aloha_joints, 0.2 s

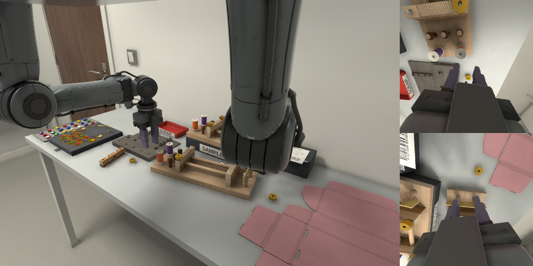R joints 9 -1 -12 80 -29 -89 103, 459 -123 116, 0 0 -100, -88 -48 0, 37. L joints -14 -3 11 104 -37 -90 -69, 334 253 116, 0 -1 -100, -100 9 0, 35. Torso joints 650. Base. Camera -168 -340 503, 73 53 -42, 59 -81 1
[-0.247, -0.056, 0.188, 1.821, -0.647, -1.573, -1.208, 0.37, 0.157, -0.020, -0.208, 1.395, -0.515, -1.545, 1.792, 0.40, 0.650, 0.000, 0.000, 0.000]

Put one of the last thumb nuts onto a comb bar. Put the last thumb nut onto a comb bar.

[-0.273, -0.062, 0.236, 1.844, -0.490, -1.565, -1.012, 0.37, 0.148, -0.004, -0.116, 1.406, -0.753, -1.549, 1.642, 0.40, 0.650, 0.000, 0.000, 0.000]
